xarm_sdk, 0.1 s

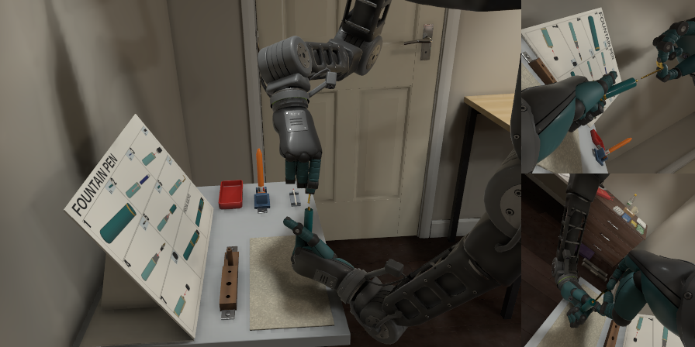R 233 -1 204, 1 0 -100, -8 100 0, 0, tips 17 35 106, 19 55 108, 7 45 64, -10 42 57. L 230 -63 100, 10 -95 31, -98 -14 -11, 0, tips 65 -96 79, 23 -46 57, 5 -44 52, -12 -42 47. Base. Camera 309 643 559, 0 -90 -44, -100 3 -6
right.set_servo_cartesian([233.1, -0.8, 204.1, -179.7, 0.5, -175.4])
right.set_gripper_position(0)
right.move_thumb(17.1, 35.1, 105.7)
right.move_index(18.6, 55.2, 107.9)
right.move_middle(6.5, 44.5, 64.3)
right.move_ring(-9.9, 42.0, 57.4)
left.set_servo_cartesian([229.5, -63.0, 100.4, -19.9, -71.0, 117.2])
left.set_gripper_position(0)
left.move_thumb(65.1, -95.8, 79.3)
left.move_index(22.7, -45.7, 56.5)
left.move_middle(5.3, -44.4, 51.9)
left.move_ring(-12.2, -42.3, 46.8)
base.move(0.0, 0.0, 0.0)

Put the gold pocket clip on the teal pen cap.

right.set_servo_cartesian([233.1, -1.4, 204.3, -179.8, 0.2, -175.5])
right.move_thumb(17.6, 37.8, 104.5)
right.move_index(18.8, 51.4, 105.9)
right.move_middle(6.5, 44.1, 64.8)
right.move_ring(-9.9, 41.2, 58.0)
left.move_thumb(64.5, -95.2, 79.8)
left.move_index(22.7, -49.0, 55.3)
left.move_middle(5.1, -48.9, 52.1)
left.move_ring(-12.5, -45.2, 45.9)
base.move(0.0, 0.1, 0.0)
